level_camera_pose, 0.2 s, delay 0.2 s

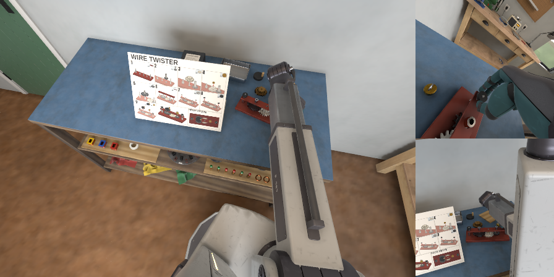R 369 744 511, -1 100 1, 89 1 -45, 18, tips 14 31 122, 24 64 123, 6 64 122, -8 29 65, -17 31 56. Base. Head 34 63. Camera 1663, 0 89 45, 100 0 0
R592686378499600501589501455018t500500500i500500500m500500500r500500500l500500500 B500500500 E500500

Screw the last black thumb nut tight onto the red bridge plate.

R592686378499600500563501423021t500499500i500501500m500501500r500500501l501500501
